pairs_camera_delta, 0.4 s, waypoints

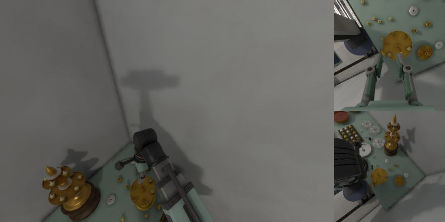R -129 307 523, -20 88 42, -55 -46 70, 30. Base. Camera 909, 0 -83 -55

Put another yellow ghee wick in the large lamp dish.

position x=-65 y=+133 z=+43 rotation rx=+3.9 ry=+3.9 rz=-5.0 | base forward=+0 left=+0 turn_left=+0.0
